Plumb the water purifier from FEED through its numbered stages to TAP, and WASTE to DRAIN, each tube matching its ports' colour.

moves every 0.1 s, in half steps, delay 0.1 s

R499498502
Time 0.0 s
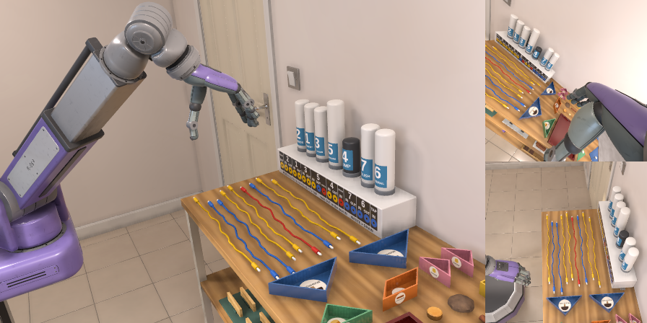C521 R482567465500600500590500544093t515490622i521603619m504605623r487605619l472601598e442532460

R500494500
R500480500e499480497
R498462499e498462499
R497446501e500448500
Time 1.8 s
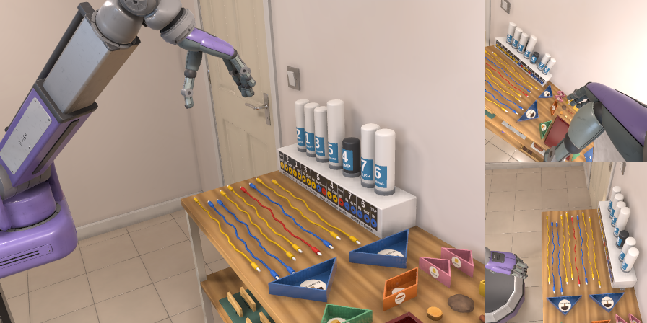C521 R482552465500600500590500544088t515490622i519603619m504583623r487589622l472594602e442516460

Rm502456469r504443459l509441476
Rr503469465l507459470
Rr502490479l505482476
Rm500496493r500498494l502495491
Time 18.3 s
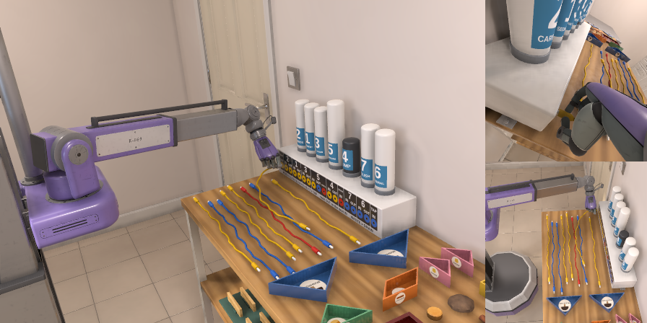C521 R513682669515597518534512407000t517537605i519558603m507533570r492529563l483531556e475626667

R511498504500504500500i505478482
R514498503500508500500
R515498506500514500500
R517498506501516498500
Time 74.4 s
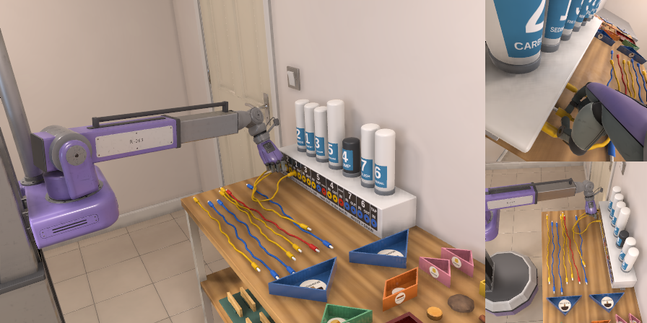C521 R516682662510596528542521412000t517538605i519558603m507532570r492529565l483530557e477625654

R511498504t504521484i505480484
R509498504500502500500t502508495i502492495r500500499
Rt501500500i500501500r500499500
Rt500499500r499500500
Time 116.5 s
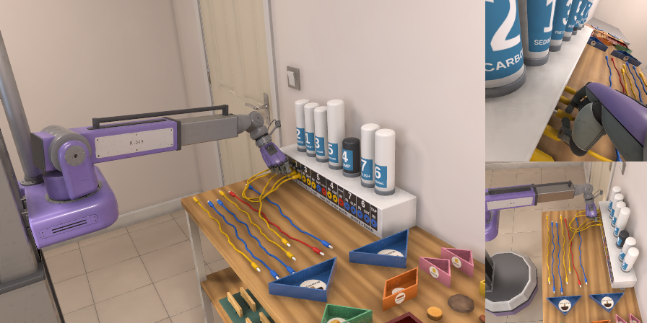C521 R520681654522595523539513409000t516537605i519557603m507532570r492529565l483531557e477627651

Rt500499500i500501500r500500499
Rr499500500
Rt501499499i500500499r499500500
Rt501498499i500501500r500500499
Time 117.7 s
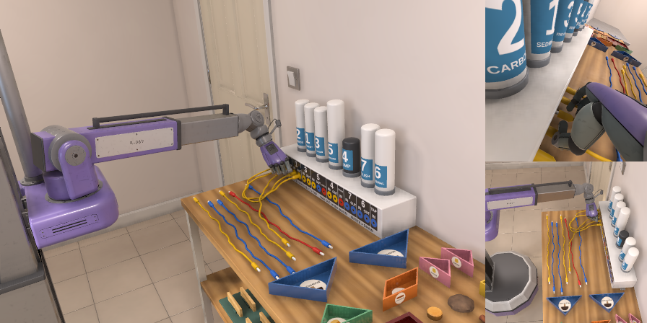C521 R521681655522595523539513409007t520527603i518565604m507535584r491531576l482531567e477626651

R476506489492492522500t498502501i500499501r500500502l500501504
Rt496504501i500496500
Rt497505500
Rt499505500i501495499
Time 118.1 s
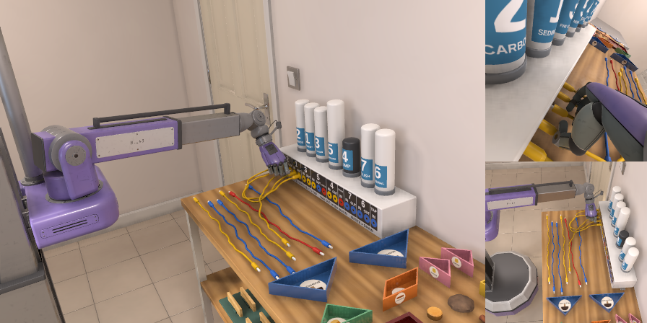C521 R517682653511598519541513410005t518529604i518564605m507536586r491531579l482532570e478626651

Ri501495499
R499498497r500500499
Rt500503500i500501500
Rt500503500
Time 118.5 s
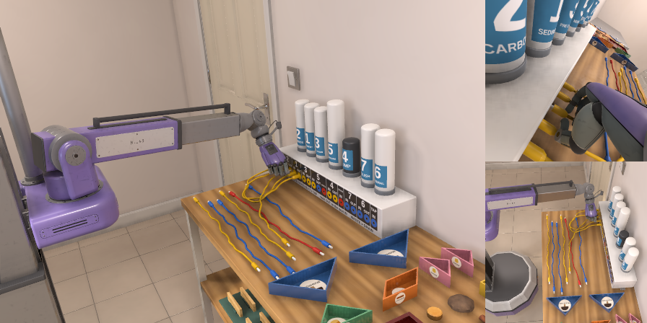C521 R517682653510598519541513410000t518534604i519560604m507536586r491531579l482532570e478626651

Rt500503500
Rt500504500
hold
Rt500503500
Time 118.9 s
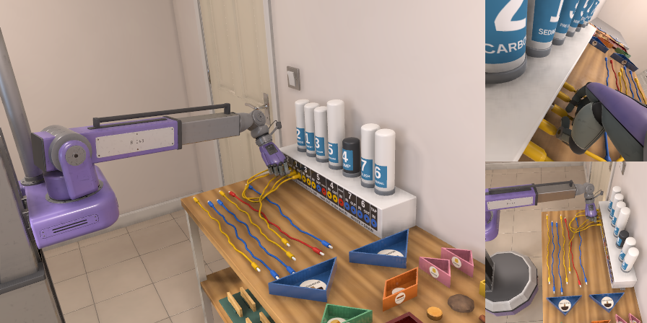C521 R517682653510598519541513410000t518538604i519562604m507536586r491531579l482532570e478626651

hold
Rt500502499
Rt500502497i500495498
Rt502512490i503485491m500499497r500499496l501499497
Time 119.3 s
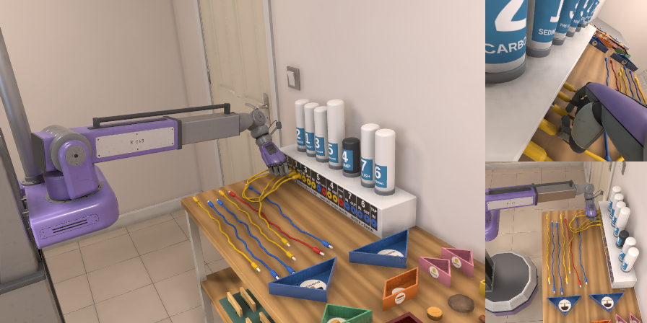C521 R517682653510598519541513410000t518539604i519562604m507536586r491531579l482532570e478626651

Rt502514489i503484489m500498496l501499496
Rt502515490i503485491m500498496r500499496l502499496
R503498499t502516489i503486491m500498496r500499496l502500496
R511498504500502500500t502518487i503484490m500498496r500499496l501500496
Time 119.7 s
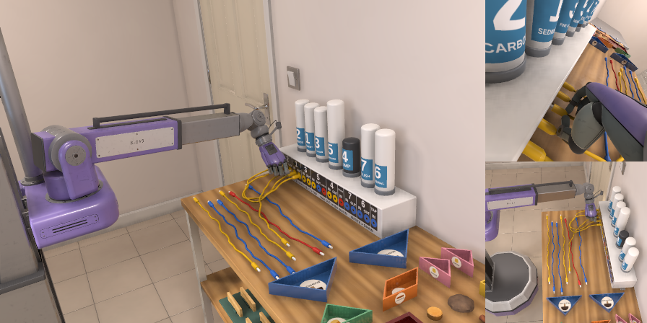C521 R517682653510598519541513410000t518539604i519558603m507534582r491530575l483531565e478626651

R516498508500506500500t503521484i504482487m500499496r500499496l501499496
R519500512500510500500t504523481i505480484m500499496r500499496l500499496
R520500514500512500500t505525478i506478481m500499496r500499496l501500496
R522502515500512500500t506526476i506477479m500499496r500499496
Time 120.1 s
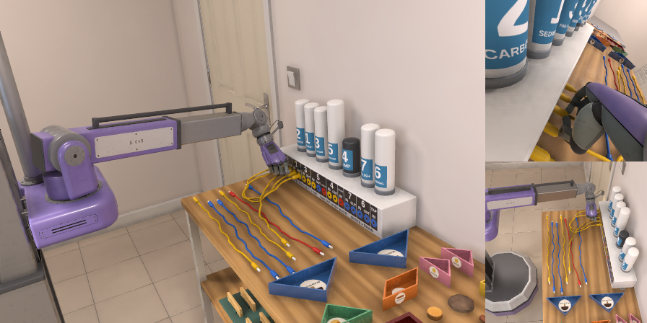C521 R518682654511598518536513408000t515540605i519559603m507532577r492529570l484530560e481626654

R520502514500510500500m500499496r500499496l500500498
R517504511m500500497r500500496l500500498
hold
R514504509t508526475i506477480m500501498r500500497
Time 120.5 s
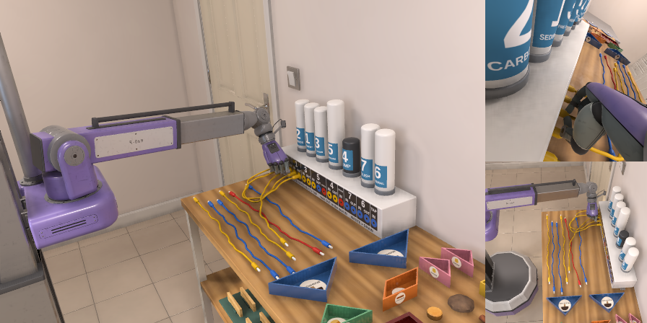C521 R519682655512598518531513406000t514540605i519558603m507532572r492528566l483531557e483626655

R513504511
R514504509m500501498r500500497
R509504505500494500500t507523479i505478483m500501500r500501499l500500502
R503502499500490500500t506513489i503488492m500501503r500500503l500501505
R498500495500488500500t504497497i500501500m499502511r500502509l499501511
R496500494t503491500i499506502m499503513r500501507l499500508
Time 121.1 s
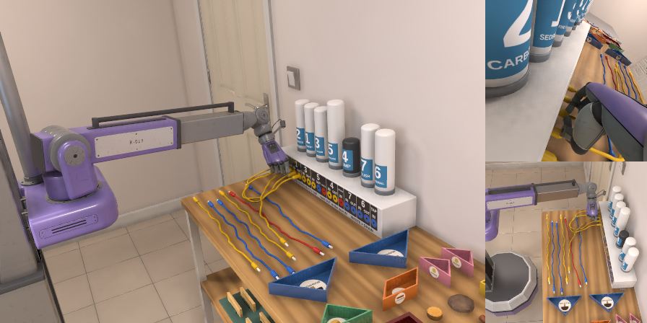C521 R519682655512598519533513407000t514540605i519558603m507533572r492529566l483531558e482626654

R489498494501494498500t502490501i499508503r500501505l499500505
R482496491503496493500t501490502i499508503m500502507r499501503l500501502
R475494488504494489500t501492501i499503501m500501503r499501503l500501502
R471490485506494485500t501497499i499500500r499502504l500501505
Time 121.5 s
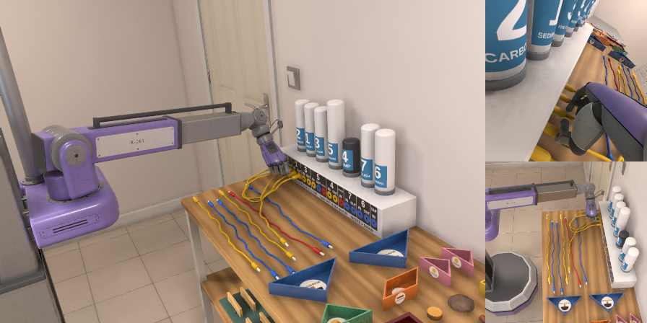C521 R517682654514597520538513409006t518529605i518566605m506536586r491530575l482532566e476626651

R473488486504496489500t500501499i500499500m500500501
R485492490503498493500t499503499
hold
hold
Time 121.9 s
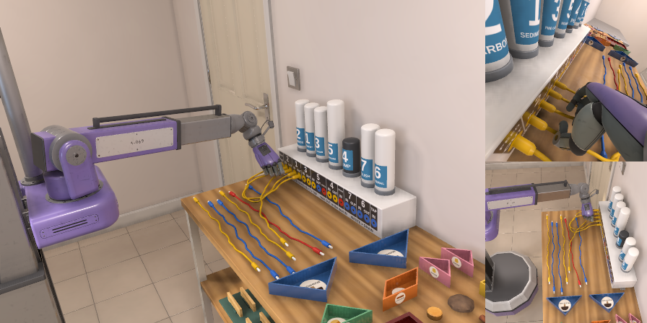C521 R513680652520595523541513410007t518529604i518565605m506536587r491532579l482532570e470625648

Rt500501500
R499496497t500499500i500501500
R493492495t500499500
R488486491
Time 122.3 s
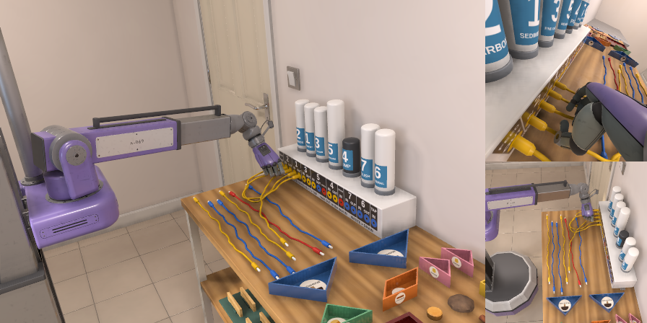C521 R513680652520595523542513410006t517530604i518566605m506536587r491532579l482532570e470625647

R482478480500504500500
R479472466502510501500
R477472442502520501500
R479476419502532501500
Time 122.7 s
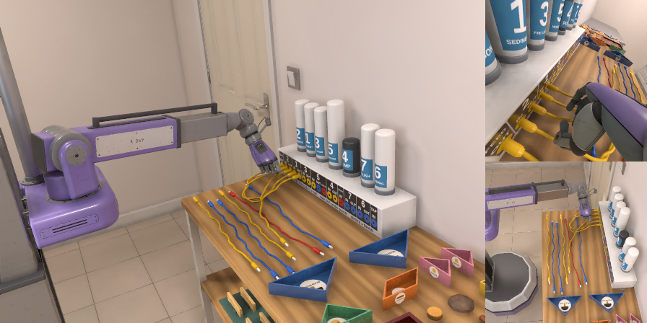C521 R510676646521595522536514408007t517529604i518566605m506536587r491532579l482532570e467621643

R486484396502544501500
R491492381502552501500
R495496372502556501500
R498498369502558501500
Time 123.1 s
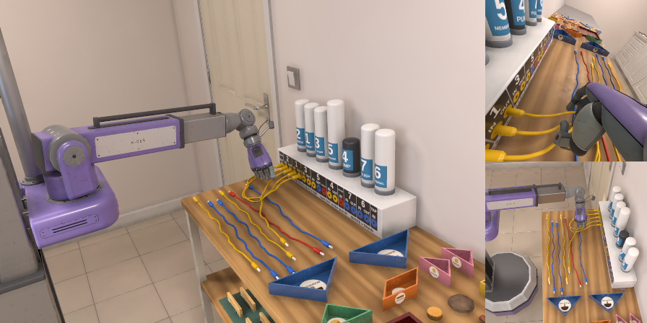C521 R508674628526595517510515402007t517529604i518566605m506536587r491532579l482532570e468619633

R499498367502558501500
R499500367502560501500
R498500369503560499500
R498500369503560499500
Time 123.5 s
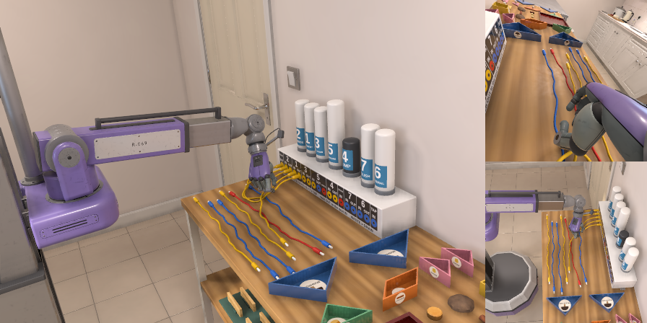C521 R508674600532595507468518407007t517529604i518566605m506536587r491532579l482532570e475619612

R500502370503558499500
R500504370502558501500
R499512371501556498500
R498518380501554498500
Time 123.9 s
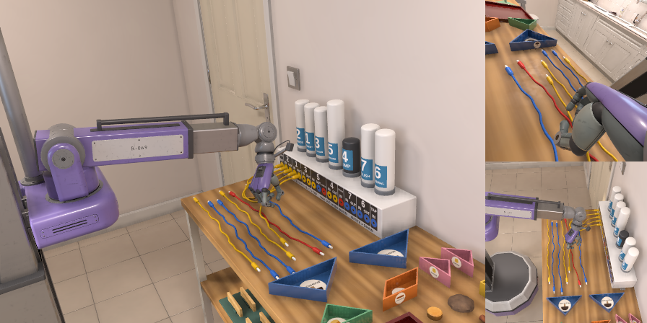C521 R508674578533594498439519423007t517529604i518566605m506536587r491532579l482532570e481619597

R499524395501548498500
R501526413500540500500
R500522438500528500500
R498514459500518500500
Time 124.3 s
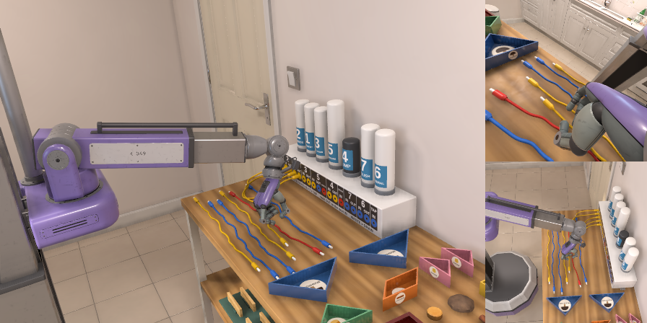C521 R508679559532594489419521445007t517529604i518566605m506536587r491532579l482532570e487622580

R497504480
R498500493
hold
hold
hold
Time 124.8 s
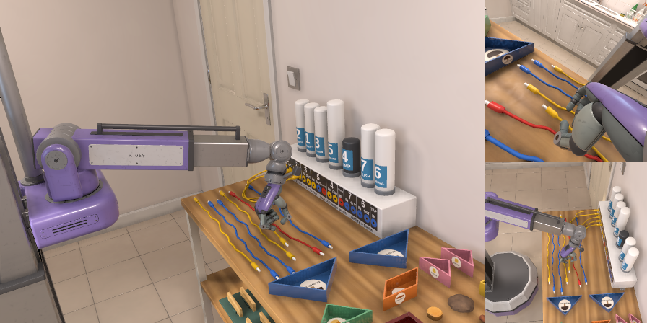C521 R508681555531594487417521449007t517529604i518566605m506536587r491532579l482532570e489624575

hold
R500500500
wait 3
R504506491496500505500
R507514481491500512500
R512522475489500517500
R512524473489500517500
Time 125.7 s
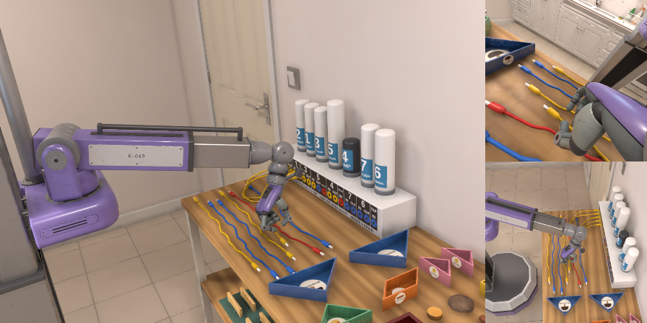C521 R509682553527595484416515448007t517529604i518566605m506536587r491532579l482532570e494627574

R510524480493500512500
R505522491
R504516500
R507510503501500498500
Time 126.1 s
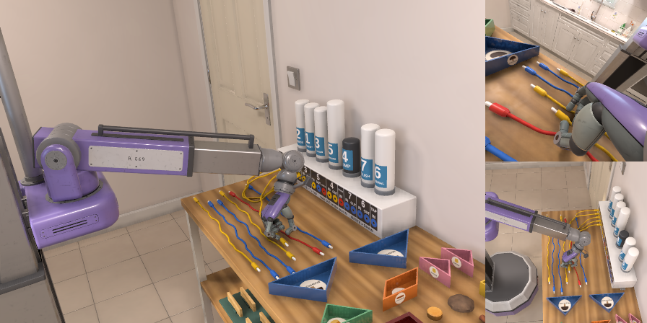C521 R510687550520596480415507448007t517529604i518566605m506536587r491532579l482532570e498633574

R510508502505500491500
R508510501508500486500
R503510499511500483500
R500512500511500483500
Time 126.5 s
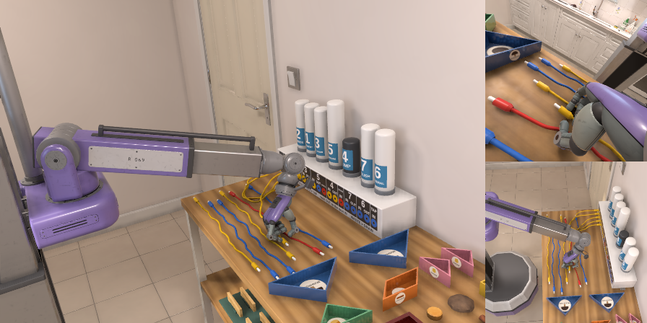C521 R512689550525595483416513448007t517529604i518566605m506536587r491532579l482532570e496633572

hold
hold
R502502501501500498500i499501501
Rt500502500i499499501
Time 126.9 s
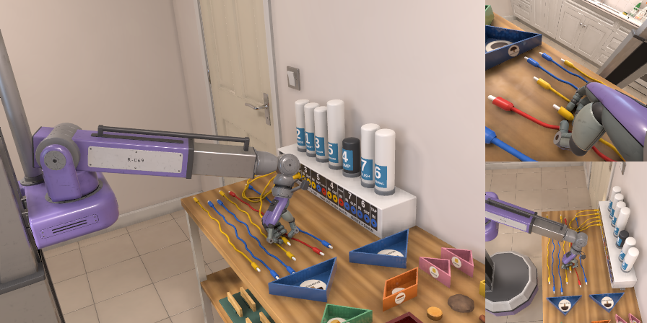C521 R512690550531594487417520449006t517529604i518565604m506536587r491532579l482532570e494632571

Rt500505500i500496500
hold
Rt500504500i500496500
Ri500496500
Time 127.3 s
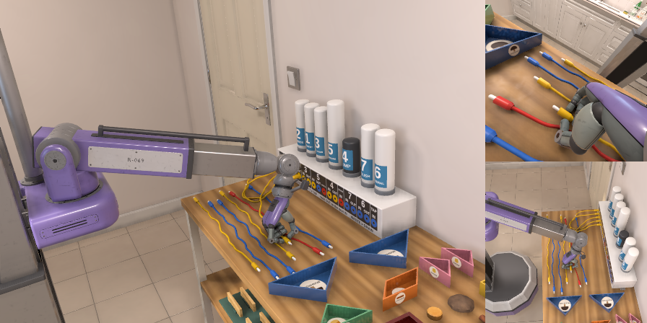C521 R512690550532594487417521449000t517533604i519561604m506536587r491532579l482532570e494632571

Rt500502500
Rt501504498i501495498m500500499r500499498
Rt502516491i503485490m500499496r501499496l501500497
Rt504525482i506477481m500498496l502499496
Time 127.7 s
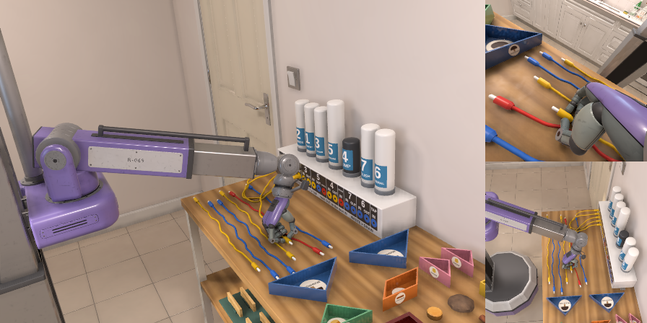C521 R512690550531594487417521449000t518535604i519559604m506536587r491532578l482532570e494632571

Rt504527480i506476479m500498496r500499496
Rt504528479m500498496r500499496l501499496
Rt504528478m500498496r500499496l501499496
Rm500499496r500499496
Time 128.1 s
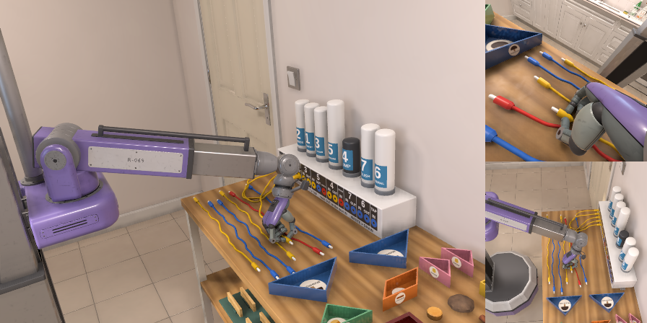C521 R512690550531594487417521449000t517536605i519556602m506534582r491531575l483531566e494632571

Ri506477479m500499496r500499496l501500496
Rm500499496r500499496
Rm500499496r500499496l501500497
R499498497m500499496r500499496l500500497
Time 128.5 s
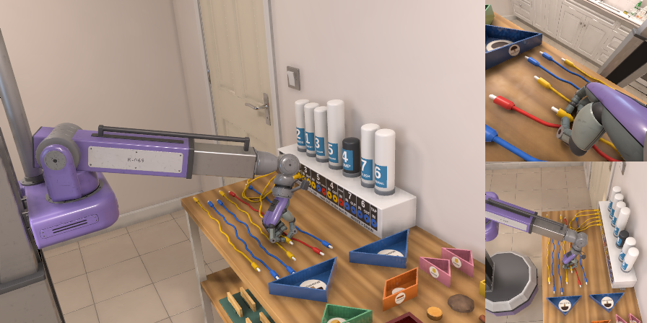C521 R512690550532594487417521449000t517537605i519557603m507533577r492529570l484531560e494632571

R499494497m500499496r500499496
R498484499
R498470499m500500497r500500497
R499456504500498500500
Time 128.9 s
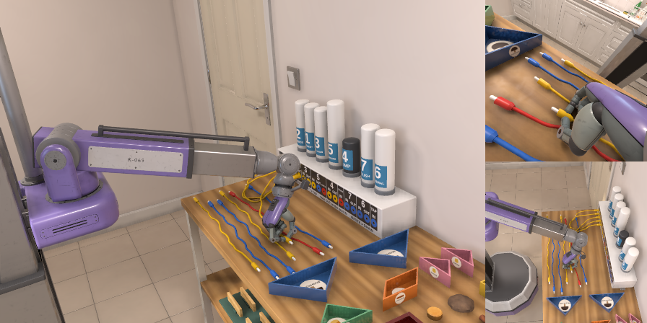C521 R512688550532594487417521449000t517537605i519557603m507532573r492528566l483530557e494630571

R500446513500492500500
R499442532500482500500
R499446553501470498500m500501499r500500497
R499456577501458498500
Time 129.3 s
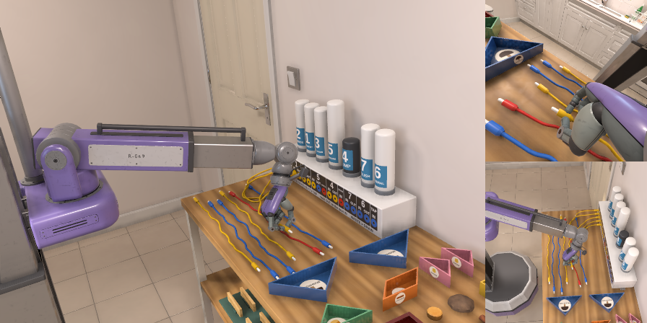C521 R512679554532594489421521443000t517537605i519557603m507532571r492528565l483531557e491621576

R501468594503446497500
R499478604503440499500
R501486611503436497500
R501494611503436497500
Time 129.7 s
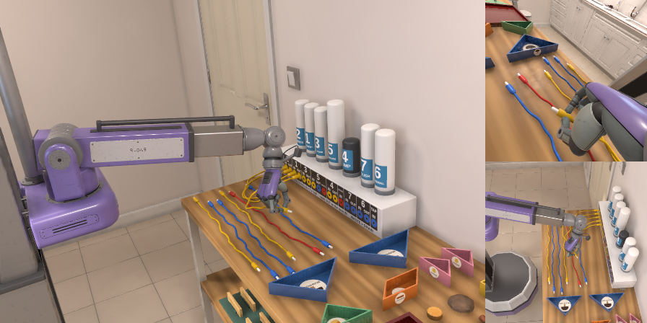C521 R513673570535594501441522422000t517537605i519557603m507533570r492528564l483531557e485617587

R501498610503436497500
R500498609504436500500
R500500609504438500500
R501500610504438500500
